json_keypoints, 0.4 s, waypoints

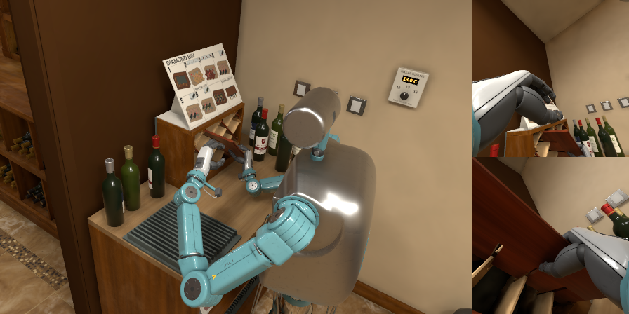R 475 -463 180, 96 -26 8, -25 -73 63, 4, tips 18 34 125, 26 51 125, 5 54 125. L 376 -68 394, -21 -94 -27, -36 33 -87, 29, tips 15 -25 125, 21 -69 126, 4 -69 125. Base. Camera -20 944 1053, 27 -81 -52, -92 -37 10
{"right": {"points": [359.5, -431.6, 169.7, 477.9, -454.4, 172.1, 471.8, -471.9, 187.3], "thumb": [17.8, 33.8, 124.8], "index": [25.9, 51.3, 125.0], "middle": [4.6, 54.3, 125.2]}, "left": {"points": [400.4, 45.2, 426.4, 366.9, -59.5, 372.4, 384.5, -75.8, 415.5], "thumb": [15.2, -24.6, 125.0], "index": [21.4, -69.0, 125.8], "middle": [4.1, -69.0, 125.4]}, "base": [0.0, 0.0, 0.000]}

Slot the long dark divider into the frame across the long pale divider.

{"right": {"points": [406.3, -439.0, 169.9, 524.0, -464.0, 173.6, 518.8, -478.6, 186.3], "thumb": [24.9, 55.8, 116.8], "index": [19.2, 36.0, 117.4], "middle": [4.7, 50.4, 123.5]}, "left": {"points": [400.0, 45.7, 426.7, 366.5, -59.0, 372.6, 384.1, -75.3, 415.8], "thumb": [15.2, -24.7, 125.0], "index": [21.0, -69.2, 125.8], "middle": [4.1, -69.3, 125.1]}, "base": [0.2, 0.0, 0.000]}
